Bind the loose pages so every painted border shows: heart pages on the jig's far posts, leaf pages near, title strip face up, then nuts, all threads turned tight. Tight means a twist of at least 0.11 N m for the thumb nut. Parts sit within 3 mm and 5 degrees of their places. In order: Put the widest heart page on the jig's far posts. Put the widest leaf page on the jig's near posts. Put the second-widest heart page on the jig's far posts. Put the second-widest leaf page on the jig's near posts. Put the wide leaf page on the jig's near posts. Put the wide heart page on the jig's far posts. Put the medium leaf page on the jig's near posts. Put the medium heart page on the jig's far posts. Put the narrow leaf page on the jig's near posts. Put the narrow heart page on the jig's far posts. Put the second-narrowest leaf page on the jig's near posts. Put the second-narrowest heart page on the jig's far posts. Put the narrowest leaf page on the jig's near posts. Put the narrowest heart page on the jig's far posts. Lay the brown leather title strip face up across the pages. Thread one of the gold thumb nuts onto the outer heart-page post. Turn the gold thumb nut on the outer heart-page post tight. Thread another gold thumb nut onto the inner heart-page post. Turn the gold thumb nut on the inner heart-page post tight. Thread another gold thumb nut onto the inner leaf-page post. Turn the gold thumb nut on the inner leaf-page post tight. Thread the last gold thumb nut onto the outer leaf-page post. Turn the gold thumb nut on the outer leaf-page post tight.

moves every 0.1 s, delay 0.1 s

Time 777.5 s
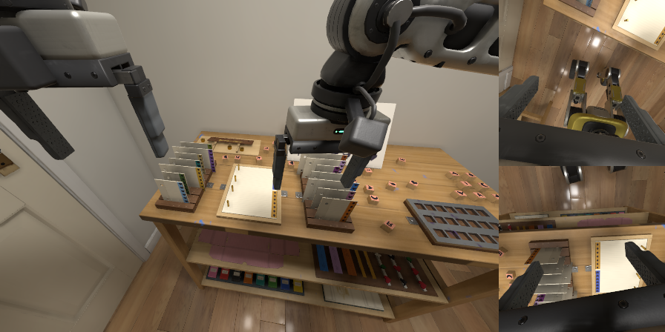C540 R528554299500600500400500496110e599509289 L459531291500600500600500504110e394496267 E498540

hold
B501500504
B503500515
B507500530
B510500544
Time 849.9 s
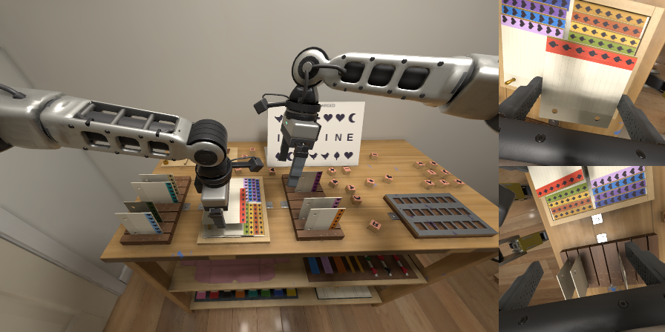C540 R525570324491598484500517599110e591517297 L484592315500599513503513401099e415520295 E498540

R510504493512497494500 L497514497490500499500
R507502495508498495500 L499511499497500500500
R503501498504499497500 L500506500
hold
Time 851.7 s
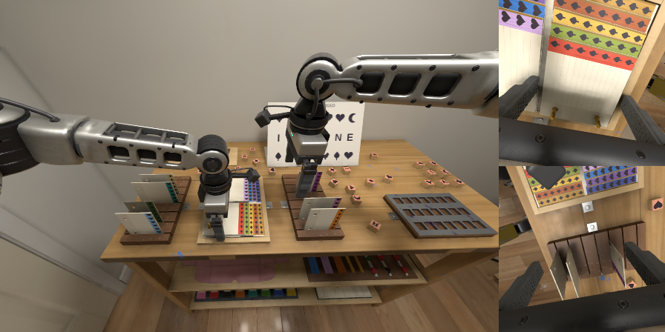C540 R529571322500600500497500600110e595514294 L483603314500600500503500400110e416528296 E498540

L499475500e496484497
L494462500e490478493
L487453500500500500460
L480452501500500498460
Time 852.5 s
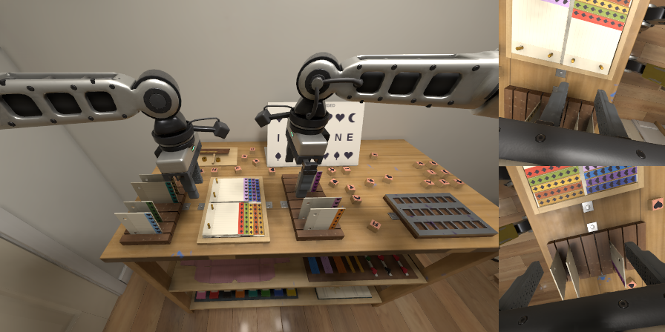C540 R529571322500600500497500600110e595514294 L467575316508600500503500400025e401517285 E498540

L450499514500500487500
L450499515500500487500
L450499514500500487500
L450500514501500488500
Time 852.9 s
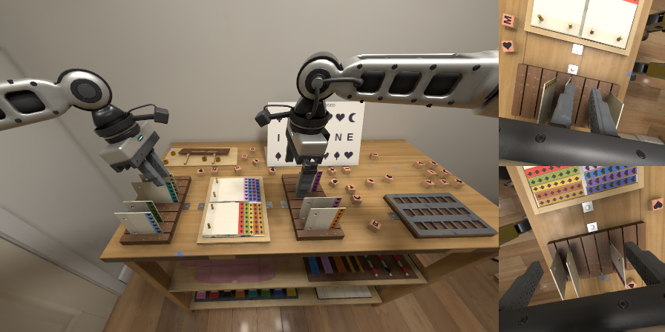C540 R529571322500600500497500600110e595514293 L448574321526597500503500400020e384523269 E498540

L452502512501500490500
L462507507500500494500
L474510502
L486507500500500500500
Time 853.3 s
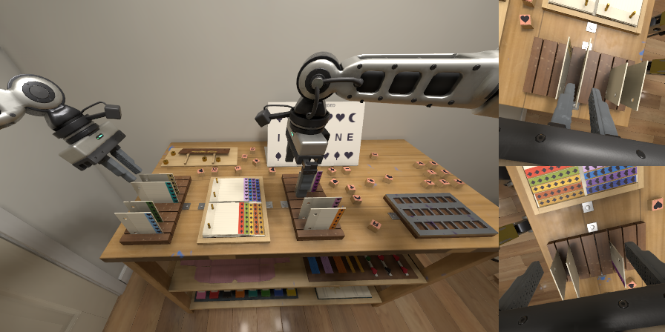C540 R529571322500600500497500600110e595514293 L428575326541591501503500400020e379528259 E498540

hold
hold
hold
L501506500
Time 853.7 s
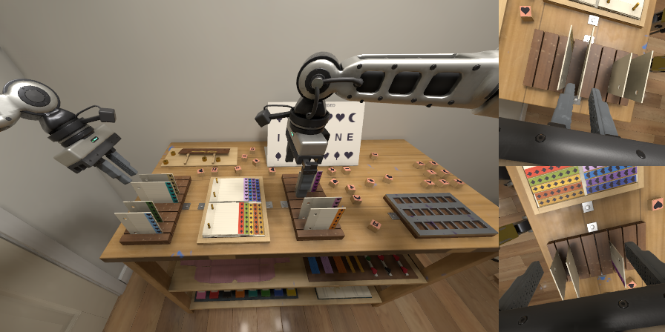C540 R529571322500600500497500600110e595514293 L424577326541591501503500400020e378529258 E498540

L500511500e500498499
L500514500
L500514500
L500512498
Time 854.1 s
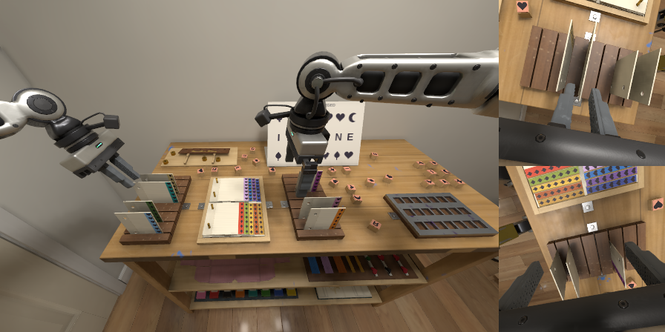C540 R529571322500600500497500600110e595514293 L425581326541591501503500400020e378529258 E498540

L500507496
L500503497
hold
hold
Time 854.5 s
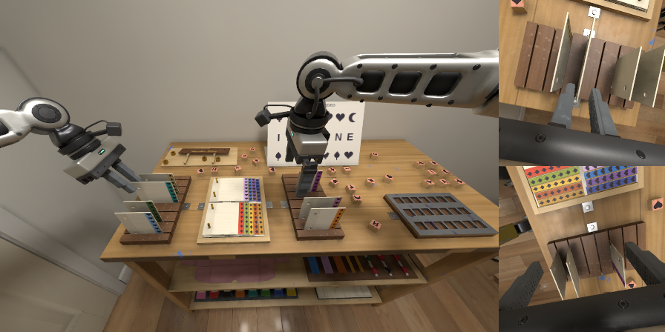C540 R529571322500600500497500600110e595514294 L425584325541591501503500400020e377530257 E498540

L500500500500500500480
hold
hold
hold
